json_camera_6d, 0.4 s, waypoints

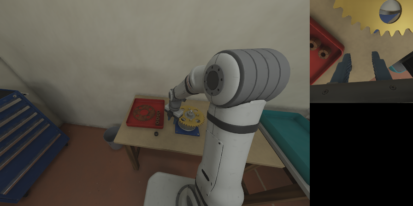R 118 121 713, 1 74 68, 70 48 -53, 36. Base. Head 10 42. Camera 703, 0 -74 -67
{"arm": {"position": [0.118, 0.121, 0.713], "rotation": [0.712, -0.478, 0.515, 0.702, 0.477, -0.529], "gripper": 0.036}, "base": [0.000, 0.000, 0.000], "head": [0.176, 0.734]}

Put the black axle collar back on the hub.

{"arm": {"position": [0.033, 0.174, 0.732], "rotation": [0.307, -0.642, 0.703, 0.952, 0.212, -0.222], "gripper": 0.036}, "base": [0.000, 0.000, 0.000], "head": [0.174, 0.732]}
